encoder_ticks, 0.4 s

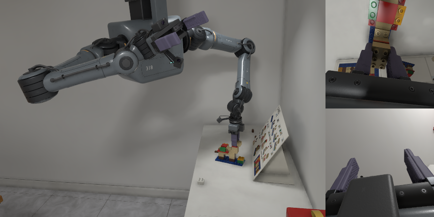R joints 69 68 -64 132 20 -60 85, 583 -264 808, 97 -3 23, 6 -93 -36, 94. L joints 36 74 -97 114 -35 -33 135, 201 368 127, 0 0 -100, -37 93 0, 31. Torso joints 612. Base. Camera 1076 -701 848, -78 53 -34, 59 80 -10
2837,2820,1320,3544,2271,1364,3014,94,2456,2891,940,3342,1651,1675,3582,31,612,0,0,2048

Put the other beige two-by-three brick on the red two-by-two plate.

2837,2820,1321,3545,2269,1364,3016,94,2449,2883,938,3331,1662,1675,3576,1,612,0,0,2048
